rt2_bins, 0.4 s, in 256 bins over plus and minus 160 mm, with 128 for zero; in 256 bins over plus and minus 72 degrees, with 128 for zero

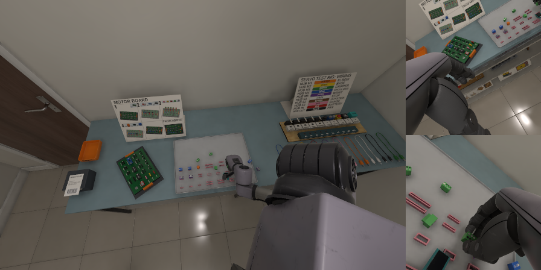R 173 -379 75, 0 0 -100, 55 -84 -1, 9, tips 15 36 124, 22 60 125, 5 58 125, -12 42 56, -28 40 51. L 346 279 370, -23 8 -97, -55 81 20, 96, tips 15 12 123, 26 -105 124, 5 -106 125, -16 -106 122, -40 -102 103. Base. Head -64 60. Camera 189 -60 936, 22 -45 -87, -90 -44 0

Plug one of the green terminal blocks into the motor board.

0 128 128 128 128 128 128 255 128 128 128 128 128 128 128 128 128 128 128 128 128 128 128 128 128 128 128 128 128 0 128 128 128 128 128 128 128 128 128 128 128 128 128 128 128 219 147 132 128 128
